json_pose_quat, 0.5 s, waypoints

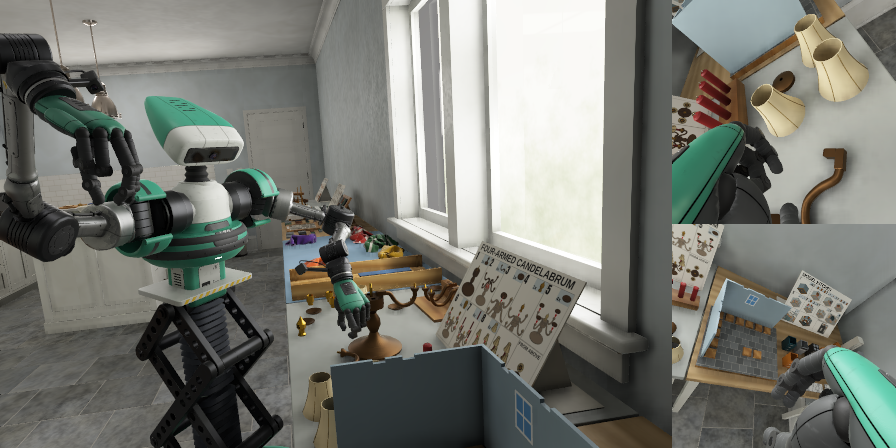R 464 -504 510, -1 0 -100, 96 27 -1, 27, tips 15 26 124, 24 68 126, 7 68 126, -10 40 67, -21 39 59. L 477 43 83, -4 2 -100, -82 57 5, 18, tips 16 -23 107, 17 -69 108, 6 -44 74, -10 -40 66, -21 -39 60. Base. Camera 1044 -833 538, -54 83 -16, 84 54 -8
{"right": {"position": [0.464, -0.504, 0.510], "rotation": [0.003, -0.604, -0.797, 0.004], "gripper": 0.027, "thumb": [0.015, 0.026, 0.124], "index": [0.024, 0.068, 0.126], "middle": [0.007, 0.068, 0.126], "ring": [-0.010, 0.040, 0.067], "little": [-0.021, 0.039, 0.059]}, "left": {"position": [0.477, 0.043, 0.083], "rotation": [0.015, 0.462, -0.886, -0.019], "gripper": 0.018, "thumb": [0.016, -0.023, 0.107], "index": [0.017, -0.069, 0.108], "middle": [0.006, -0.044, 0.074], "ring": [-0.010, -0.040, 0.066], "little": [-0.021, -0.039, 0.060]}, "base": [0.000, 0.000, 0.000]}

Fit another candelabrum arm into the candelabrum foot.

{"right": {"ring": [-0.010, 0.040, 0.066]}, "left": {"position": [0.480, 0.037, 0.045], "rotation": [-0.012, 0.468, -0.883, -0.027], "gripper": 0.012, "thumb": [0.017, -0.026, 0.106], "index": [0.017, -0.064, 0.107], "ring": [-0.010, -0.040, 0.065], "little": [-0.020, -0.039, 0.060]}}
